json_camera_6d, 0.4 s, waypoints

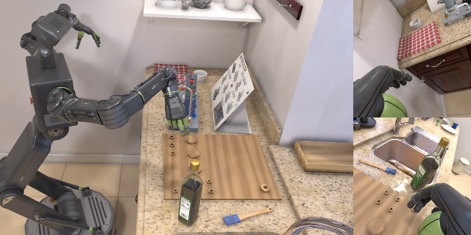R 28 41 1344, 19 77 61, 15 59 -79, 51, tips 15 14 125, 23 80 125, 6 80 126, -10 40 66, -21 40 59. L -500 -404 1881, -6 82 56, -91 18 -36, 96, tips 15 12 123, 21 -106 124, 4 -106 125, -13 -107 122, -28 -104 102. Base. Camera 1022, 7 -82 -57
{"right": {"position": [0.028, 0.041, 1.344], "rotation": [0.969, -0.246, 0.002, 0.152, 0.591, -0.792], "gripper": 0.051, "thumb": [0.015, 0.014, 0.125], "index": [0.023, 0.080, 0.125], "middle": [0.006, 0.080, 0.126], "ring": [-0.010, 0.040, 0.066], "little": [-0.021, 0.040, 0.059]}, "left": {"position": [-0.500, -0.404, 1.881], "rotation": [0.400, 0.539, -0.742, -0.914, 0.180, -0.363], "gripper": 0.096, "thumb": [0.015, 0.012, 0.123], "index": [0.021, -0.106, 0.124], "middle": [0.004, -0.106, 0.125], "ring": [-0.013, -0.107, 0.122], "little": [-0.028, -0.104, 0.102]}, "base": [0.000, 0.000, 0.000]}

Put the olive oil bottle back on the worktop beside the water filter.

{"right": {"position": [0.042, 0.054, 1.204], "rotation": [0.985, -0.153, 0.077, 0.153, 0.578, -0.802], "gripper": 0.051, "thumb": [0.015, 0.013, 0.125], "index": [0.023, 0.080, 0.125], "middle": [0.006, 0.080, 0.126], "ring": [-0.010, 0.040, 0.066], "little": [-0.022, 0.040, 0.058]}, "left": {"position": [-0.500, -0.404, 1.881], "rotation": [0.400, 0.537, -0.742, -0.914, 0.180, -0.363], "gripper": 0.096, "thumb": [0.015, 0.012, 0.123], "index": [0.021, -0.106, 0.124], "middle": [0.004, -0.106, 0.125], "ring": [-0.013, -0.107, 0.122], "little": [-0.028, -0.104, 0.102]}, "base": [0.000, 0.000, 0.000]}
